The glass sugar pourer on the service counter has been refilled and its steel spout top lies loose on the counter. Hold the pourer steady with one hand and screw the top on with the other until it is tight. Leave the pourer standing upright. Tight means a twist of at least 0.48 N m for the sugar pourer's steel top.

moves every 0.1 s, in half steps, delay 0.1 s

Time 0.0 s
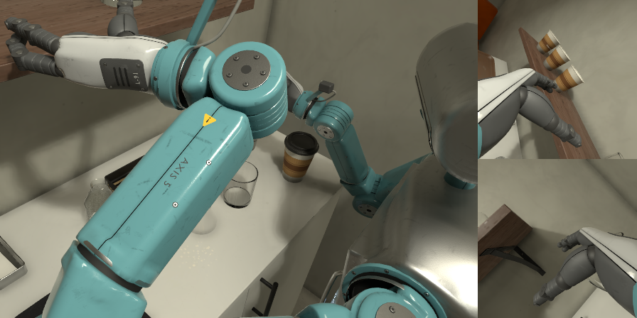C539 R513596447401492490491487599096t515488623i521606624m504606625e606663429 L458540357448495585584483551096t515512623i521394624m504394625e475582281

hold
R496506496507494496500t500506501i500494501m500494500 L501516499496500496500
R488514486517486488500t500511501i500489501m500488500 L503540497487500488500
R484522479526478481500t500511501i500488501m500488500 L500560497481502482500
R481528471532472478500t500512500i500488500m500488500 L496574499477502481500
R481532468535470475500t500504500i500498500m500499500 L490582505477504481500
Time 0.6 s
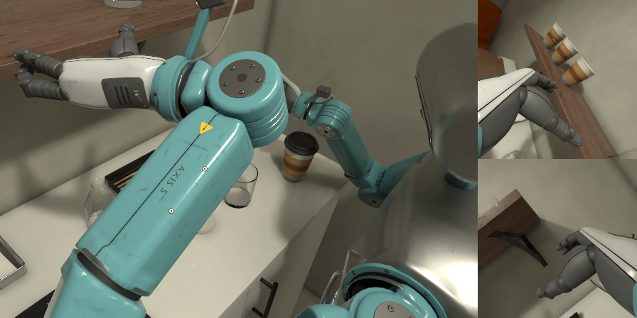C539 R511600443403503478478474594079t515499624i521593626m504594625e611660436 L458550357449509585583480552096t515512623i521394624m504394625e475583280

R482532467536468473500t500516500i500491500m500495500 L485584510477504484500e501522484
R483530465536468473500t500504500i500497500m500496500 L479584516480506486500e504520481
R485528464536470473500t500509500i500495500 L477584519480508489500
R483530462535470472500t501521497i500486499m500490499 L474586522483508492500
R485530461535470472500t500497500i500501500m500499500 L472584523486508495500
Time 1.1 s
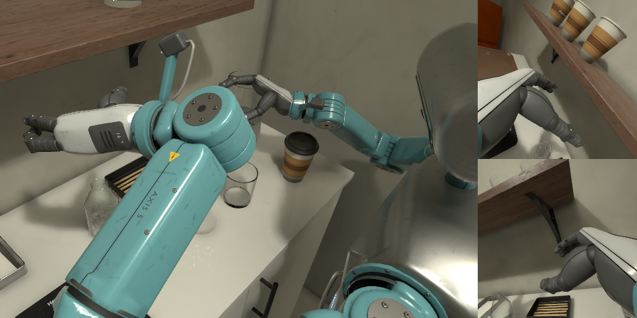C539 R506610433416536459446456571059t515512625i521585626m504587625e619645453 L454574361456531584583479551096t515512623i521394624m504394625e475590276

R486528459536470473500m500501500 L475584523486508498500
R486528459536468473500i500508500e479428537 L477584522486510500500
R485530461536468473500e468430531 L478586520489510500500
R483530459536470473500 L481588518490510502500
R483528457535470472500 L486588517492510503500
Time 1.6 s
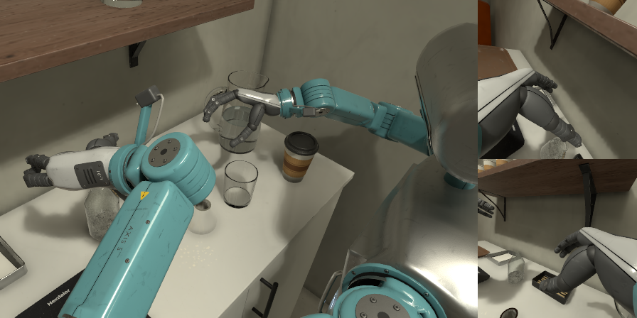C539 R503619422441568456419454537063t515508625i521586626m504586625e614626464 L447597367463542583587484547096t515512623i521394624m504394625e476598273

R483530457535470472500 L490590513490508505500e507524487
R483530457536470473500 L496590510490508505500
R483530457536470473500 L503590506490508505500
R483532454536470473500 L511590500492510506500
R483532454536470473500 L518586495492510506500
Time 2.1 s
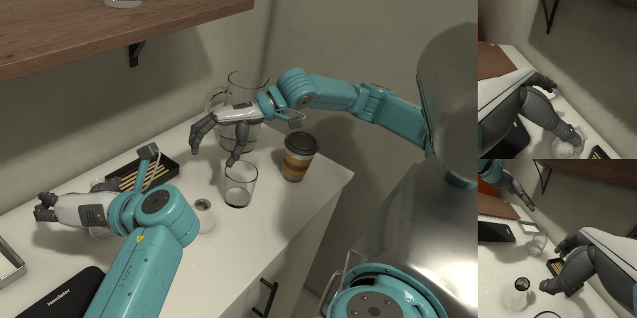C539 R500628411472591471405470499064t515508625i521586626m504586625e598614464 L446621369468548582591492540096t515512623i521394624m504394625e478606270

R484532455535470475500 L524580489495508506500
R484532455535470475500 L528576488495506506500
R486528462529476478500 L528564488495506506500e507512490
R489520471521482484500 L524546489496504504500e504508493
R495512485512490490500 L515524492
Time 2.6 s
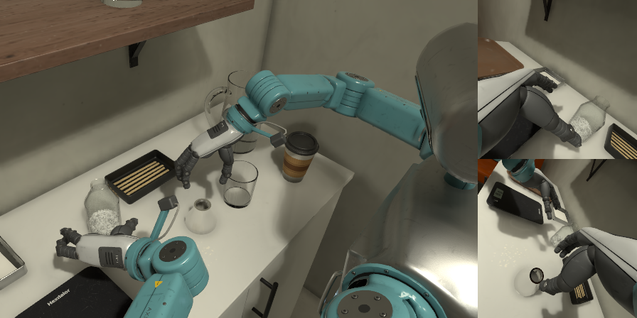C539 R497637400499600497405498468064t515508625i521586626m504586625e576605454 L454642366471551581594500534096t515512623i521394624m504394625e481613266

R498504496506496497500 L507510498
hold
L500500500
Lm500501500
R500512500t500505500i500496500m500495500 L496508513t500496501i500505501m500505500
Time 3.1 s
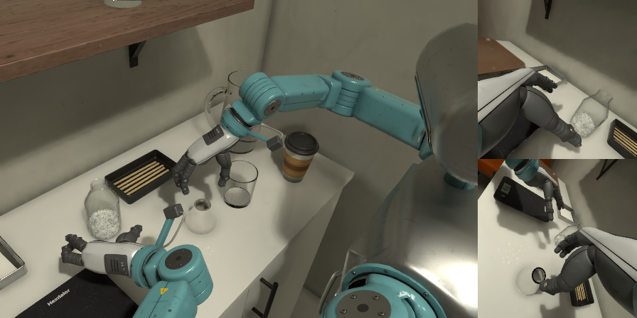C539 R497638400500600500406500466064t515508625i521586626m504586625e575604453 L455643366471551581594500534096t515512623i521394624m504394625e481613266

R500530500 L490520531
R499548504i500495500m500495500 L483532550t500496501i500505501m500505500
R500556506t500504500i500495500m500495500 L481540561t500493500i500505500m500505500
R502554504t500504500i500495500m500495500e509522503 L481542564i500505500m500505500
R501546501i500495500m500495500 L482540563t500495500i500504500m500505500
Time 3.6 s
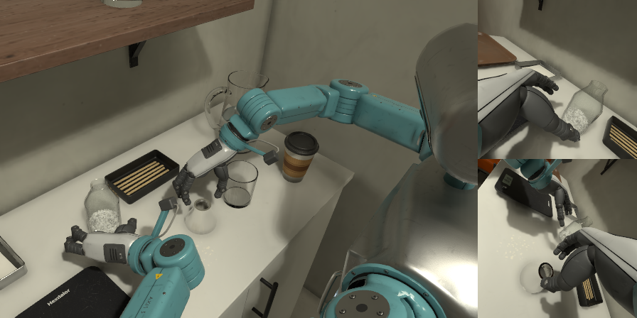C539 R497649400500600500406500466050t515514625i521579626m504578625e577610453 L450652379471551581594500534085t515503624i521404626m504402625e478621278

R499532501t500504500i500495500m500495500 L483532553t500495500i500504500m500505500e501538548
R499520501t500504500i500495500m500495500 L486526541t500494500i500505500m500505500e507536537
R500510500t500504500i500494500m500495500 L490520529t500494500m500505500e509530525
Rt500504500i500494500m500495500 L495512520t500495500i500504500m500505500e508522515
Rt500505500i500494500m500495500 L496506510t500495500i500505500m500505500e506514508
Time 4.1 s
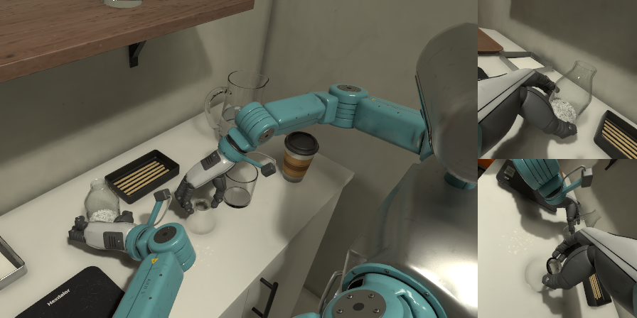C539 R497655401500600500406500466038t515519625i521571626m504571625e577612453 L447658389471551581594500534072t515496624i521409625m504409625e479628287

Rt500505500i500494500m500495500 Lt500495500m500505500
Rt500501500i500499500m500499500 L500500500t500495500i500505500m500505500
Rt500510498i500494498m500498499 Lt500501500i500505500m500505500
Rt501520495i500489496m500495498 Lt500494500i500503500m500501500
Rt502525493i499485495m500493497 Lt500484500i500507500m500503500
Lt501474497i500512499m500506499
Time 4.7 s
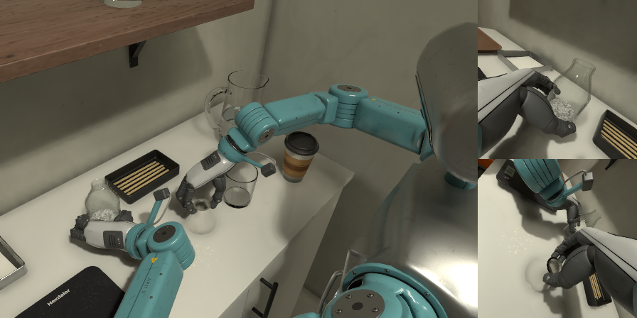C539 R497655401500600500406500466031t515522624i522568625m504568625e577612453 L447658390471551581594500534064t515493624i521415625m504414625e479630288

R500500500t502524493i499484495m500491497 L500500500t501474497i500514499m500508499
Li499516498m500509498
L503492500499502501500
L508480497499506501500
L524470492500516500500t502475496
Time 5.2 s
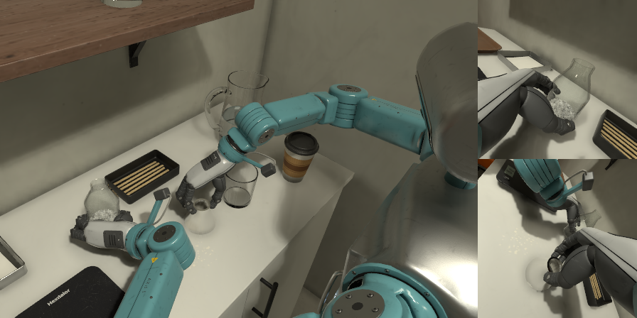C539 R497655401500600500406500466030t515523624i521567625m503568625e577613453 L447658390472552581594500533061t515491625i521415625m504415625e479629287

L543466486501528499500
L560470480500540500500
L570478478501548501500
L574488477500550500500e509458432
L577494476500550500500e511458439
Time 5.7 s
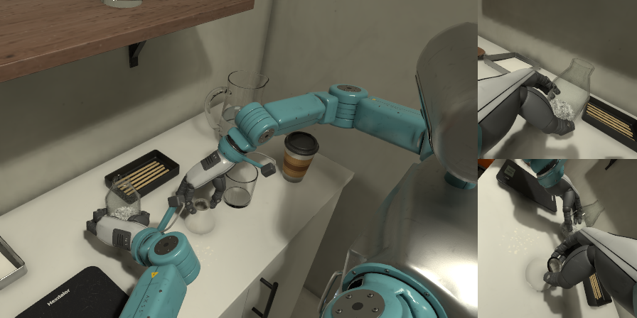C539 R497655401500600500406500466030t515523624i521567625m503568625e577613453 L460651386495551586600500506061t515491624i520415625m504415625e480623275

R500486500500498500500 L579498478501550499500
R500466500500496500500 L579502478501550499500
R500440497500488500500 L580508476500548500500
R498418493500474500500 L581512475500546500500
R497402486500462500500 L577516476500540500500
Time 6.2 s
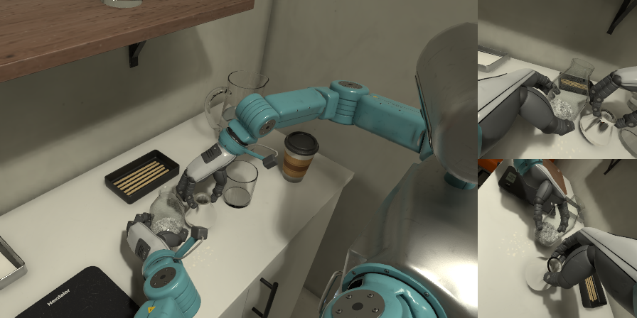C539 R497648400500600500408500462030t515523624i521567625m503568625e577609454 L483651380533551580592500462061t515491624i520415625m504415625e484615262

R495396476500456500500 L567520478499530499500
R496398463500452500500 L548522484499520499500
R499406452500450500500 L525522491500510500500
R505430433500448500500 L510520495
R512460418500448500500 L501514499
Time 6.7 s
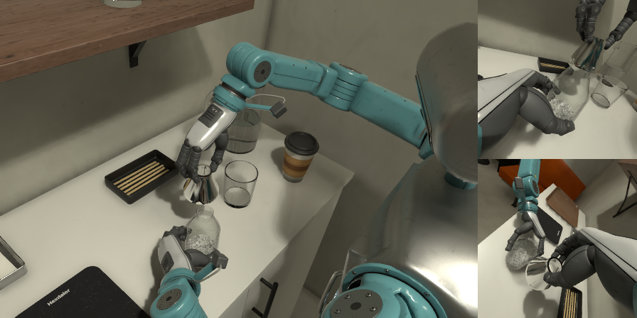C539 R496622393500600500430500429030t515523624i521567625m503568625e569597448 L498657376551551569580500441061t515491624i520415625m504415625e486614258

R515486420500456500500 L499508499
R514502439500468500500
R509506464500482500500 L500500500
hold
R500500497
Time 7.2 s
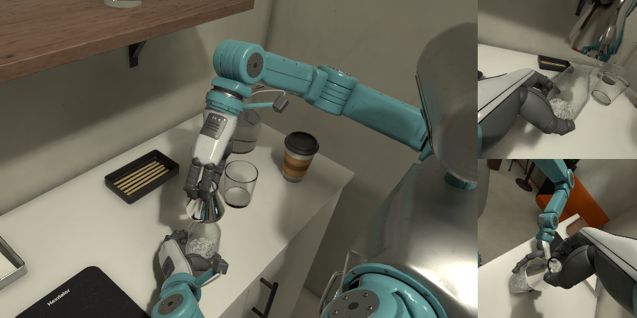C539 R500617376500600500459500409030t515523624i521567625m503568625e560595438 L499659375551551569580500441061t515491624i521415625m504415625e486615258

hold
hold
R499512501500496500500
R499528504500490500500e501514501
R502542504500478500500e497520497
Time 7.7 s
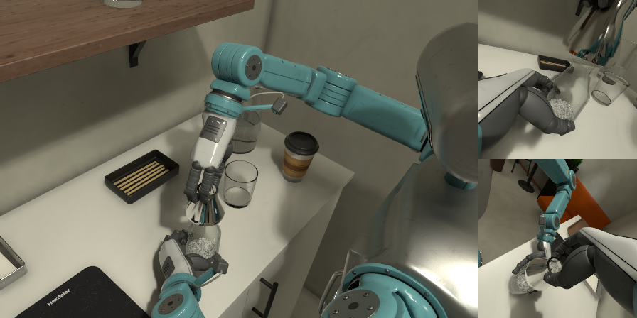C539 R500619375500600500461500408030t515523624i521567625m503568625e560596437 L499659375551551569580500441061t515491624i521415625m504415625e486615258

R502548504500464500500
R500546500500456500500e487518479
R500542500500456500500e487500479
R500536500500468500500e491492486
R500530500500484500500e496494496
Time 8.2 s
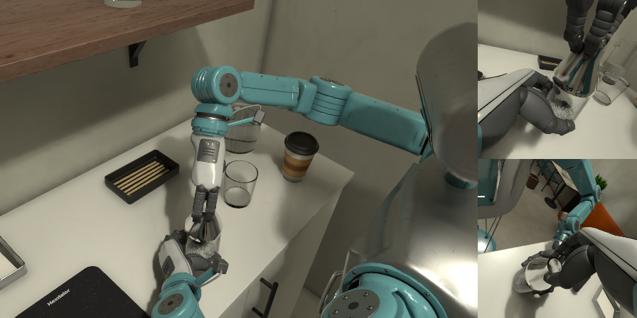C539 R500630376500600500493500400030t515523624i521567625m503568625e558600434 L499659375551551569581500441061t515491624i521415625m504415625e486615258

R500522500e497498500
R499514501e500496503
R500508500501514501500e509494514
R500504500501538501500e521494530
R499504501500566500500
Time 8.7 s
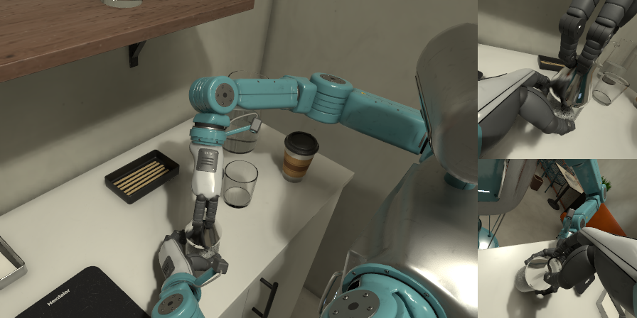C539 R500634376500600500491500400030t515523624i522567625m503568625e558599435 L499658375551551569580500441061t516491624i521415625m504415625e486615258

R497504500500590500500
R497504500500598500500 Lt500475497i500516499m501509499
R497504500500596500500e525446523
R499504501499594499500e512462508
R497504503499598501500e494490492
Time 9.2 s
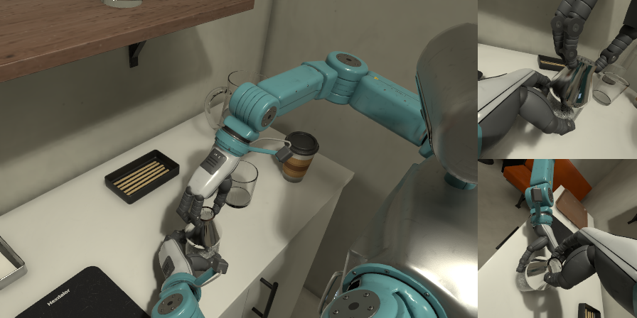C539 R500635376501600501417501444030t515523624i522567625m503568625e566589444 L499659375551551569580500441061t515490624i521415625m504414625e486615258

R497504503499604501500
R496504502500608500500
R496504502500610500500
R497504503501610501500
R499502504501610501500
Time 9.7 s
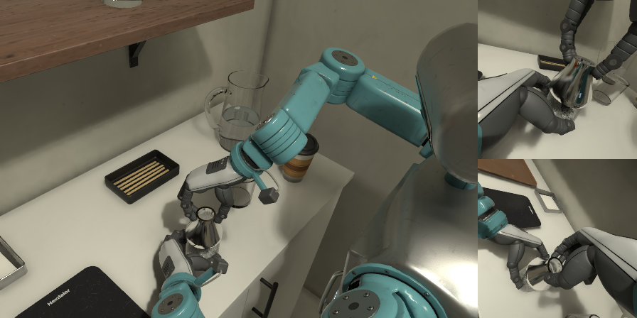C539 R499635376501600499406501535030t514522624i522567625m504568625e558585432 L499659375551551569580500441061t515490624i521415625m504414625e486615258

R500504503501610501500t504524493m501491497e458480408
R500504503501610501500e466476408
R500504503503610500500e472482405 L500500500500500500500
R501502501501604499500e479494414
R501502501500566500500
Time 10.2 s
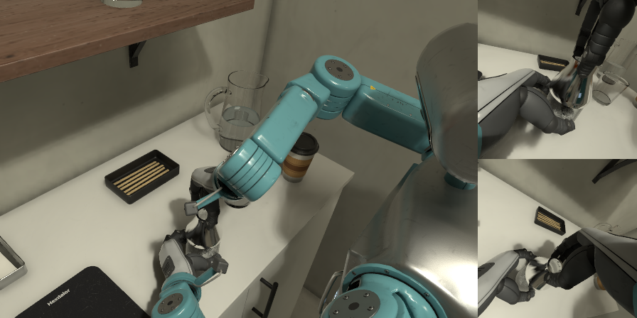C539 R499635377501600500477500597030t514522624i522567625m504568625e549581409 L499659375551551569580500440061t515490624i521415625m505414625e486615258

R500502500501526501500
hold
Rt505525493
Rt504519496i499488497m501493498
Rt501506499i499496499m500498499
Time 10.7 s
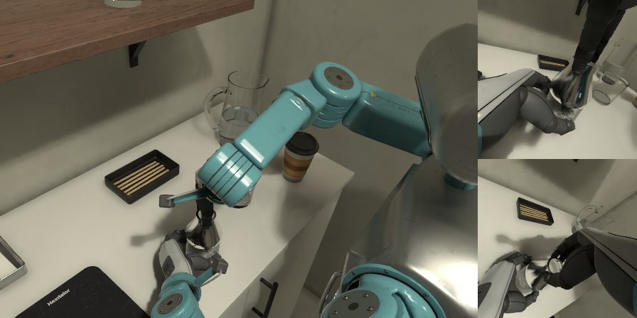C539 R499635377500600500488500599030t515522624i522567625m504568625e549582406 L499659375551551569580500440061t515490624i521415625m505414625e486615258

R500500500500498500500t499500500i500501500m500501500
Rt500499500i500501500m500501500
R500502500500494500500t500499500i500502500m500502500
R500504500500474500500t500498500i500502500m500502500
R499508499500450500500t500495500i500506500m500507500
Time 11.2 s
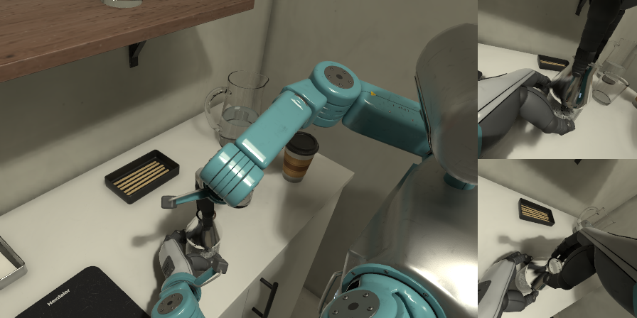C539 R499635377500600500483500599035t514520624i522569625m504570625e549581406 L499659375551551569580500440061t515491624i521415625m505414625e486615258

R499510499499426501500t500490500i500512500m500511500e520484560
R501512499499406499500t501486500i500516500m500515500e526492577
R501512499499398499500t501484500i500518500m500517500e531514590
R500512497500396500500t501490500e534536592
R501514499500396500500t500495500e540550592
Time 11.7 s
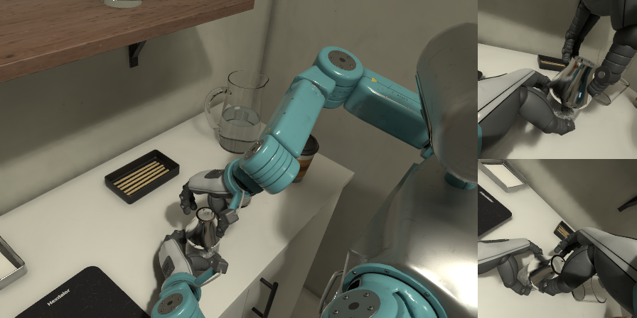C539 R499639376500600500413500550074t515502625i522592625m504591625e556583428 L499659375551551569580500440061t515491624i521415625m505414625e486615258

R503514500500396500500 L500500500
R501512501499396499500
R500510500499396499500
R500508500499400501500
R500508500499406501500
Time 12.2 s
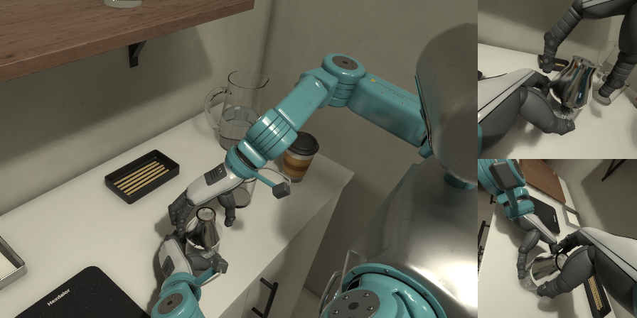C539 R499641376501600501406501467078t515500625i522593625m504593625e564591443 L499659375551551569580500440061t515491624i521415625m505414625e486615258

R500508500500418500500
R500508500500434500500
R500508500500456500500
R500504500
R500500500500496500500
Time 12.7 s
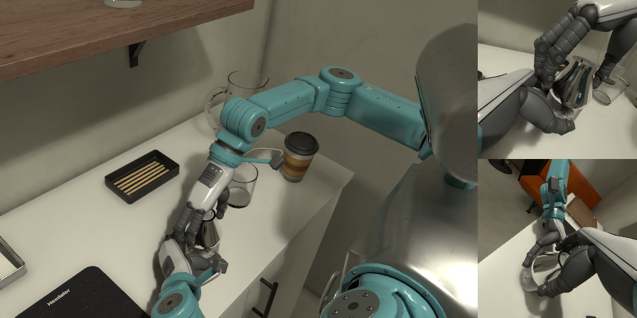C539 R499643376500600500440500420078t515500625i522593625m504593625e565599444 L499659375551551569580500440061t515491624i521415625m505414625e486615258

hold
Ri499498500m500499500 Lt502474496i499517499
Rt500504500i499495500m500495500 Lt502465493i499523497m500513498
Ri500495500 Lt503464492i499524497
Rt500504500i500495500m500495500 Lt503463491i499525496m500514498
Rt500504500i500495500m500495500
Rt500504500i500495500m500495500
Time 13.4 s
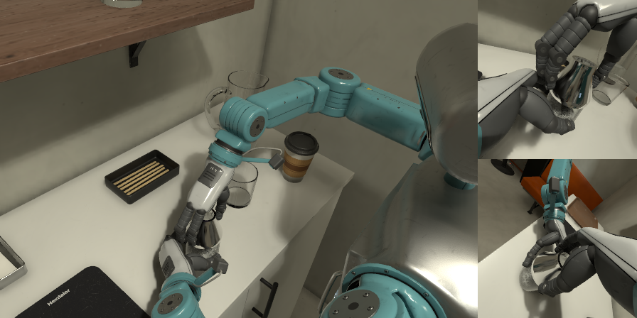C539 R500643376500600500440500420069t515504625i521588625m504588625e565599444 L499659375551551569580500440060t516490624i521415625m504415625e486615258

Rt500504500i500495500m500495500
Rt500499500i500495500m500495500
Ri500499500m500495500
Rt500508500i500495500m500498500
Rt501523498i500487499m500494499
Rt502535494i499478496m500490497
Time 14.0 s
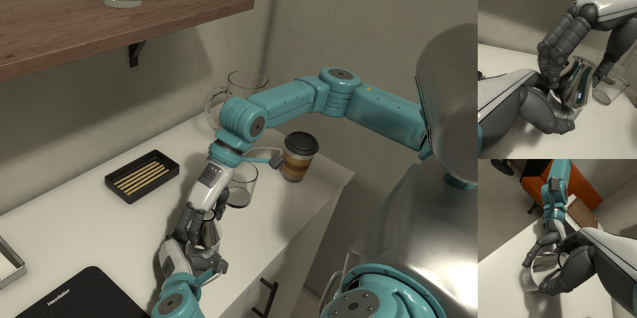C539 R499643376500600500440500420061t515506625i521582625m504582625e565599444 L499659375551551569580500440060t516490624i521415625m504415625e486615258

Rt503536493i499477496m500488497
R500504500500514500500t503537492i499475495m500485497e504488504
R500506500500534500500i499475495
R499508501500558500500m501485497
R499508501501576499500
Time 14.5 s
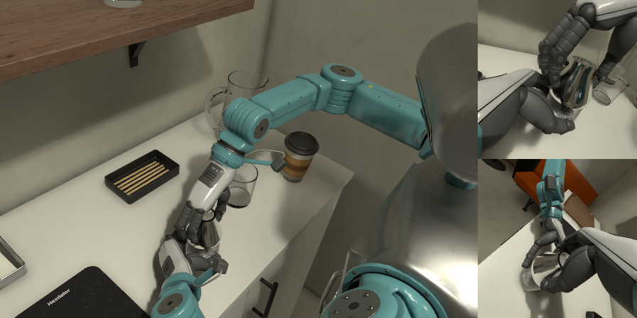C539 R500643376500600500432500427056t514510624i521580625m504581625e566597445 L499659375551551569580500440060t515490624i521415625m504415625e486615258

R499508501501586499500
R499510501500590500500
R499510501500590500500
R499510501500590500500e462490450
R499510501500590500500e459500442
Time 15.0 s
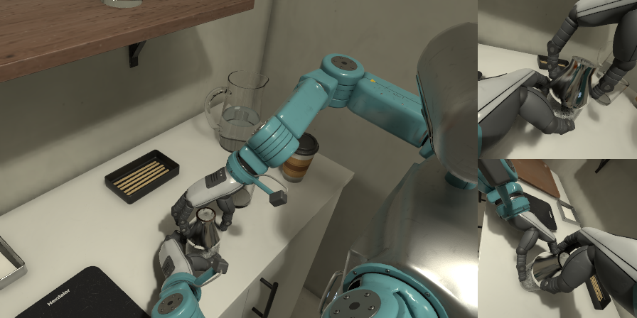C539 R499643376500600500400500493056t514509624i521580625m504581625e562591440 L499659375551551569580500440060t515490624i521415625m504415625e486615258

R499510501500590500500e457512435
R500510500500584497500e460514432
R500510500501576499500e467510436
R501510501500566500500t508537492
R503510503500554500500
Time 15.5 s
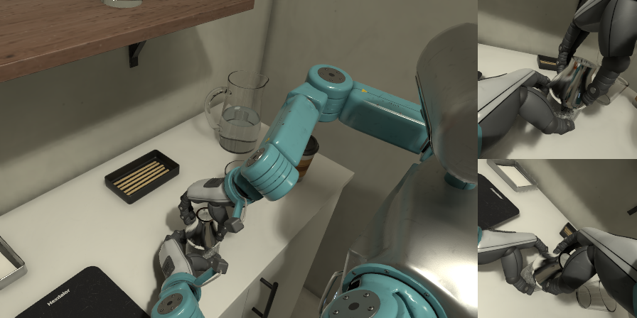C539 R499643376500600500423500564056t509509624i522579625m505581625e553591425 L499659375552551569580500440060t515490624i521415625m504415625e486615259

R503510503500542497500t515537492
R501510501500534497500e489500471
R501508501499524499500t519537492e492494479
hold
Rt521538492m499485496
